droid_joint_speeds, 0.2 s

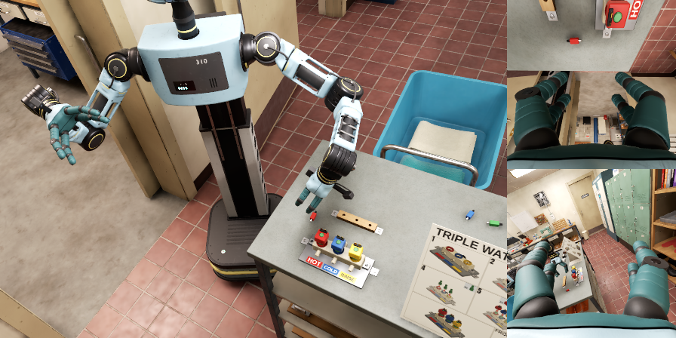R joints 25 38 20 128 -90 71 -82, 473 -214 1409, 65 75 -7, 69 -63 -35, 112, tips 19 -66 131, 19 66 131, -19 66 131, -19 -66 131. L joints 41 56 -31 85 88 -108 169, 452 333 1076, -21 -35 -91, 86 -50 0, 64, tips 19 40 132, 19 -40 131, -19 -40 131, -19 40 131. Torso joints 849. Base. Camera 1210 337 2080, -65 -13 -75, -3 99 -15

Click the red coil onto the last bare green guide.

[0.02, 0.01, -0.01, 0.00, 0.00, 0.00, 0.01, 0.00, 0.000, 0.000, 0.000, 0.000, 0.000, 0.000, 0.000, 0.000, 0.000, 0.000, 0.000, 0.000, 0.08, 0.13, -0.16, 0.07, 0.15, 0.09, 0.04, 0.42, 0.000, 0.000, 0.000, 0.000, 0.000, 0.000, 0.000, 0.000, 0.000, 0.000, 0.000, 0.000, -0.005, 0.000, 0.000, 0.00]
